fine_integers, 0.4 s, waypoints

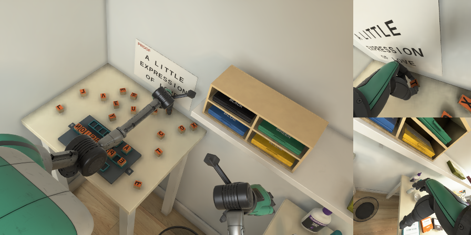R 544 -54 273, 0 0 -100, 100 0 0, 96, tips 15 -12 123, 21 106 124, 4 106 125, -13 107 122, -28 104 102. L 641 489 26, 19 -7 -98, -33 -94 0, 6, tips 15 -31 124, 16 -61 125, 6 -44 71, -10 -40 63, -21 -40 56. Base. Camera 132 -235 1060, 39 50 -77, 87 -47 13
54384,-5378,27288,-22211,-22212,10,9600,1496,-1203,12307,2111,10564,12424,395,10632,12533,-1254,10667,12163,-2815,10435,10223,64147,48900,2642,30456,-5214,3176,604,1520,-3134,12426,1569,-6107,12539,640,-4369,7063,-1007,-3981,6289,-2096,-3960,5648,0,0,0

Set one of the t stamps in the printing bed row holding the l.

54351,-5375,27311,-22213,-22217,4,9600,1492,-1200,12307,2112,10562,12425,393,10631,12533,-1256,10666,12164,-2816,10434,10224,62557,48895,5666,30613,-4561,3212,0,1630,-4574,11981,1761,-4709,12041,643,-4375,6662,-1001,-3990,5897,-2096,-3960,5448,15,-15,-3
